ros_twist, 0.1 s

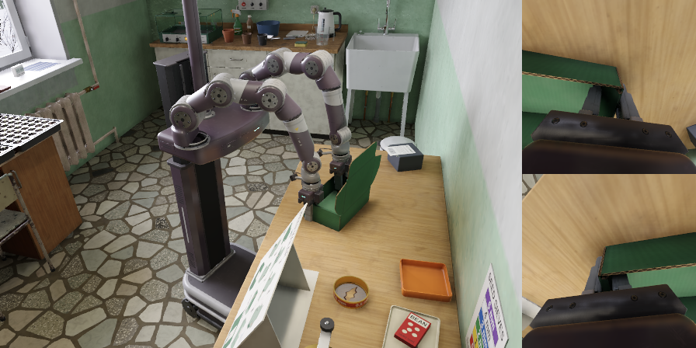R 455 -18 17, 4 -6 -100, 4 100 -6, 15. L 467 203 38, 5 5 -100, 3 100 5, 28. Base. Camera 1059 -1065 947, -53 67 -52, 80 60 -5

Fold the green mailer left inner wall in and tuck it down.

right_twist: {linear: {x: 0.000, y: 0.000, z: 0.000}, angular: {x: 0.00, y: 0.00, z: 0.00}}
right_gripper: {position: 0.010}
left_twist: {linear: {x: -0.005, y: 0.016, z: -0.004}, angular: {x: 0.02, y: -0.05, z: -0.03}}
left_gripper: {position: 0.018}
cmd_vel: {linear: {x: 0.000, y: 0.000}, angular: {z: 0.00}}
